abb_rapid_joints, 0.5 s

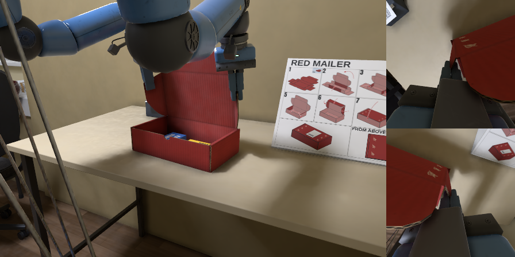R joints -9 11 100 -2 -99 -23, 534 -151 188, 21 0 -98, 51 -85 11, 6. L joints -8 11 99 -1 -99 -24, 536 155 187, 20 0 -98, -52 -85 -10, 6. Torso joints 794. Base. Camera -130 -459 325, 79 53 -30, 56 -83 0
T_ROB_R: MoveAbsJ [-9.1,10.7,99.9,-2.1,-98.8,-22.8], vmax, fine, tool0;
T_ROB_R: g_MoveTo 6.2;
T_ROB_L: MoveAbsJ [-8.3,10.9,99.4,-1.5,-98.8,-24.0], vmax, fine, tool0;
T_ROB_L: g_MoveTo 6.3;
Set_torso [794.2];
Set_base [0.0,0.0,0.0];

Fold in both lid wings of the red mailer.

T_ROB_R: MoveAbsJ [-12.5,4.3,104.5,-3.9,-91.1,0.7], vmax, fine, tool0;
T_ROB_R: g_MoveTo 3.6;
T_ROB_L: MoveAbsJ [-11.8,4.4,104.4,-3.5,-91.0,-0.6], vmax, fine, tool0;
T_ROB_L: g_MoveTo 5.1;
Set_base [0.1,0.0,0.0];
